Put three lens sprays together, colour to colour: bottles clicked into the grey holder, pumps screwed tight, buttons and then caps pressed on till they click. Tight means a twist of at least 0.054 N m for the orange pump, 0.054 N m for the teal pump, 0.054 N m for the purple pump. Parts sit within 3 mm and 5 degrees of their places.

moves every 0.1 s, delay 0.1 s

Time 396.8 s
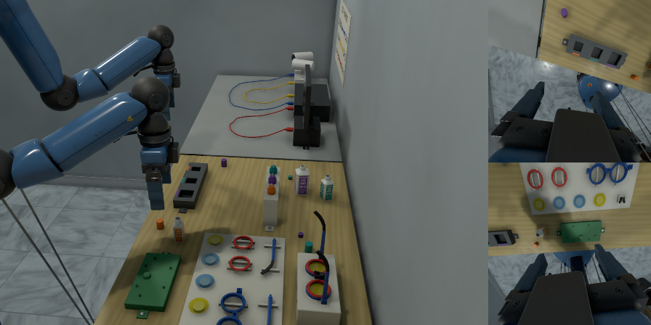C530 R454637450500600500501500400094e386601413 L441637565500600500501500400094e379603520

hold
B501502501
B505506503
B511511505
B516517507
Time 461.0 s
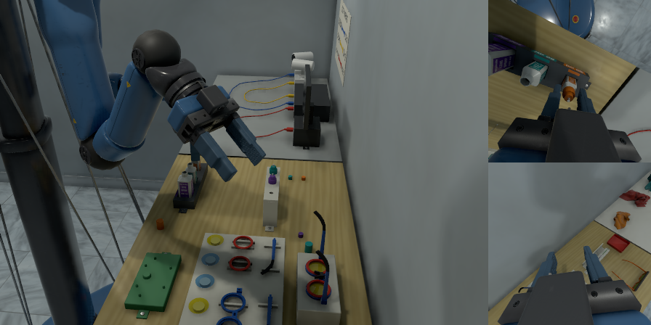C530 R500583387560558445433500426054e425609454 L461672561500600500488500599034e381609571

L499481501
L500484500
L500489500
L500494500
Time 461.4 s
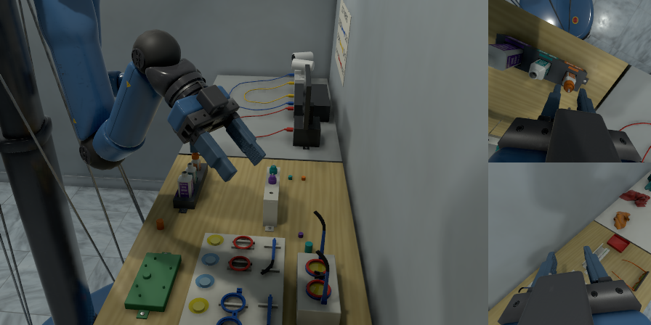C530 R500583387560558445433500426054e425609454 L460665561500600500488500599034e381609571

hold
hold
B500500499
B500500490
B500501474
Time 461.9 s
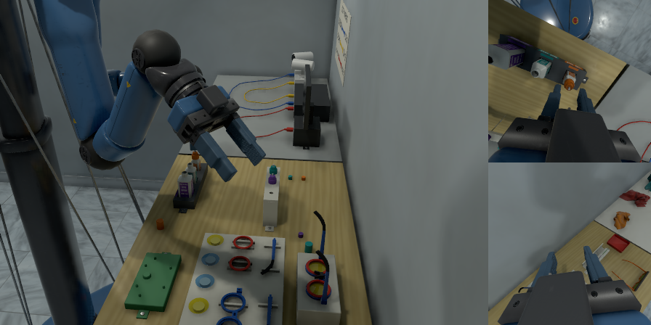C530 R500583386560558445432500426054e425609453 L460664561500600500488500599034e382609571

B500501457
B500502445
B500502439
B500502439
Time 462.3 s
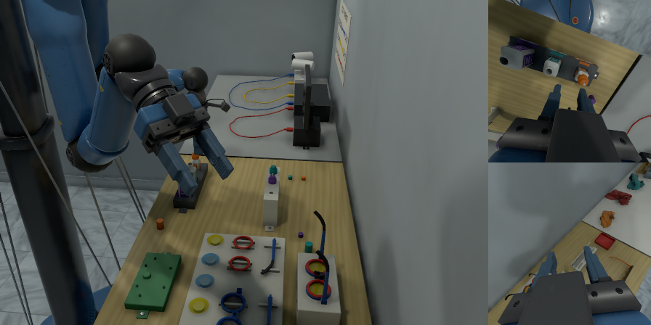C530 R481583372552558437423500436054e415609449 L466664551500600500502500600034e391609571

L500500500 B501501445
B501501457
B500500474
hold
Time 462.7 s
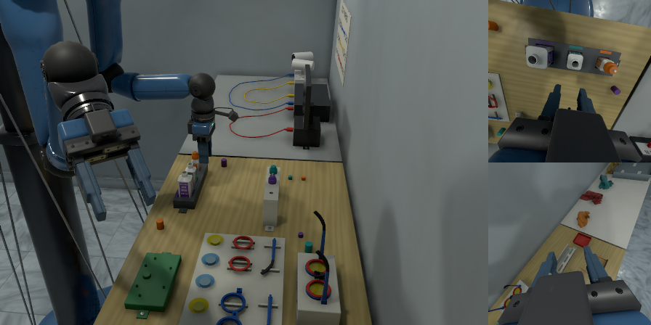C530 R458583359542558430414500449054e406609446 L471664538500600500517500599034e399609570

hold
hold
hold
hold
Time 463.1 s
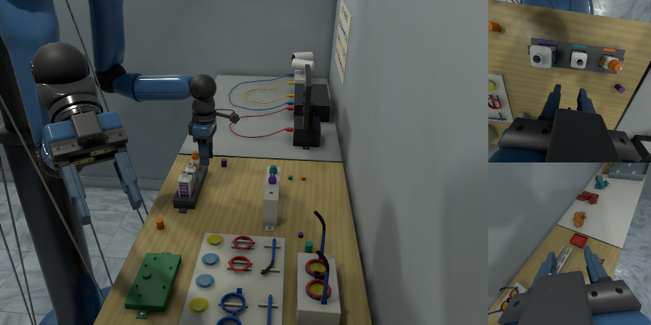C530 R458583359541558430414500449054e406609446 L471665538500600500518500598034e399609570

hold
L505498497500490500503
L512496494500477500500
L519494491500464500500
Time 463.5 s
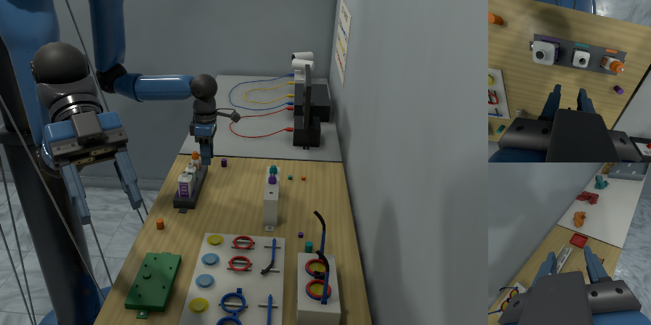C530 R457583359541558430414500449054e406609446 L474664537500600500501500600034e401609569

L525492488500454500500
L528491487500449500500
L529491486500446500500
L529491486500445500500
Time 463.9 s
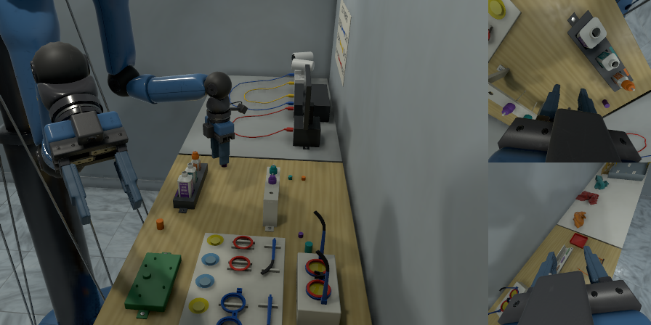C530 R458583359541558430414500449054e406609446 L486660531500600500432500573037e413610564

L529491486500445500500
L529491486500445500500
L529491486500445500500
L529491486500445500500
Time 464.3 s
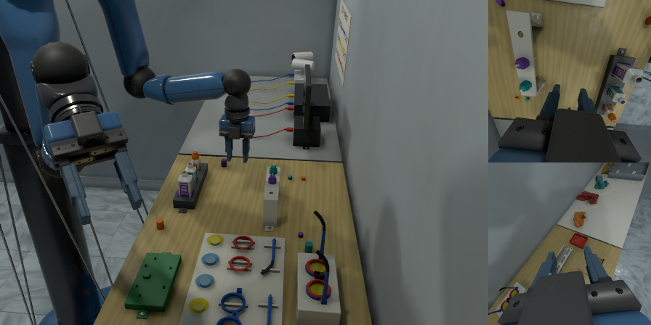C530 R458583359541558430414500449054e406609446 L499656525500600500400500499037e427608558

L529492486500445500500
L529493486500445500500
L528494487500445500500
L527498488500448499500
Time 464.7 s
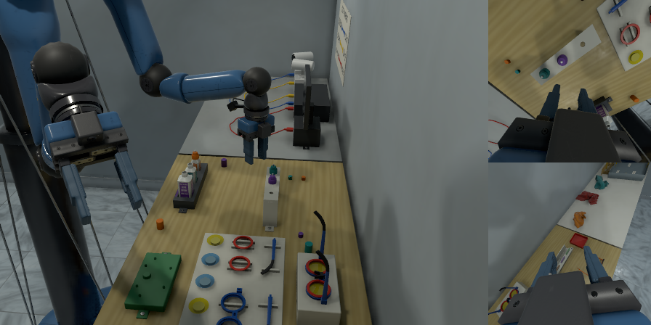C530 R458583359541558430414500449054e406609446 L511653518500600500434500425037e440604552

L524503489500454499500
L518508491500464500500
L512512494500475500500
L507510497500487499500
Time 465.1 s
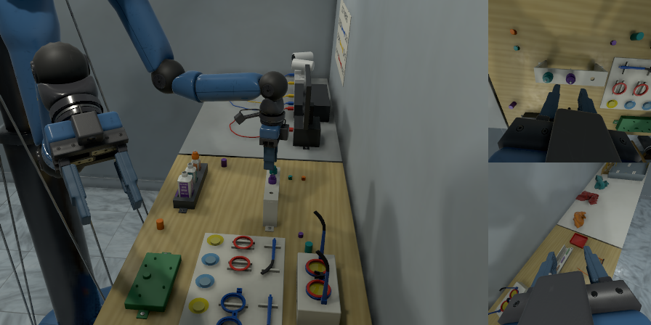C530 R458583359541558430414500449054e406609446 L520657514500600500484500401037e448600548

L502507499
L500503500499499500500
hold
hold
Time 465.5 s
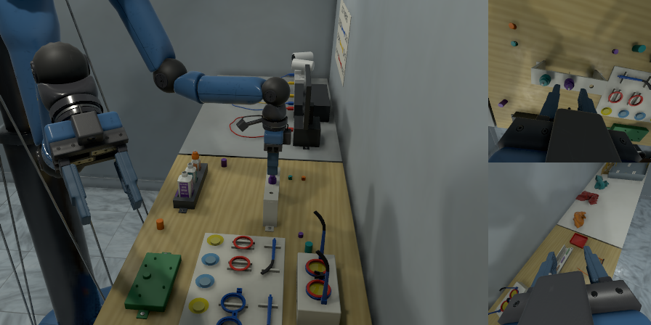C530 R458583359541558430414500449054e406609446 L521659514500600500489500401037e448600548

hold
hold
L500507500
L500514501
L500517501
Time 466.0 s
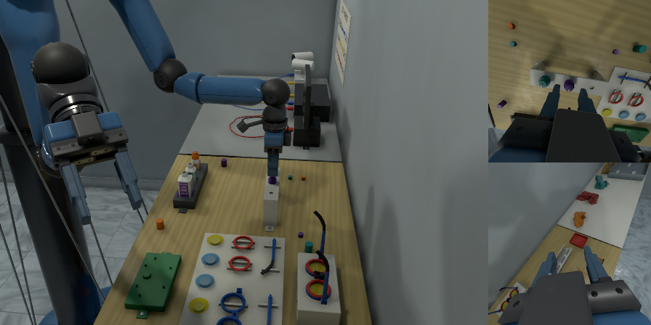C530 R458583359541558430414500449054e406609446 L521661514500600500488500401037e448600548

L500517500
L500514500
L500510500
hold
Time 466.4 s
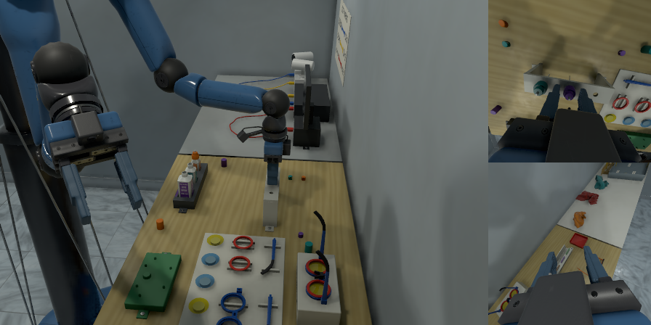C530 R458583359541558430414500449054e406609446 L521668514500600500488500401037e449600547

L500501500
hold
L499500500500500500478
hold
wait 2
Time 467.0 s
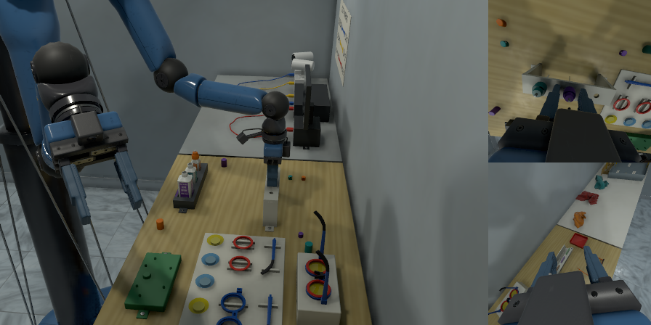C530 R458583359541558430414500449054e406609446 L520669514500600500488500401033e448600548

hold
hold
hold
L500499500500500500491
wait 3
L500489500
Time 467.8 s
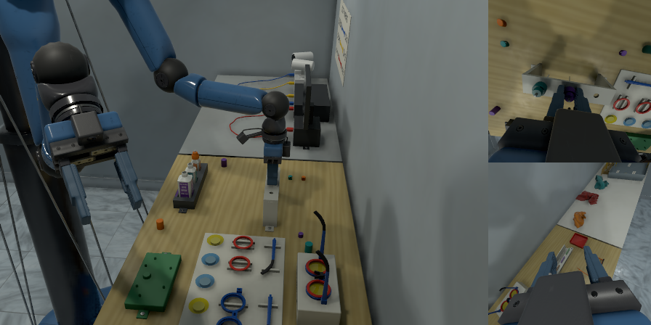C530 R458583359541558430414500449054e406609446 L521668514500600500488500401022e448600548

L500477500
L500465501
L499457501
L496458501500497500500
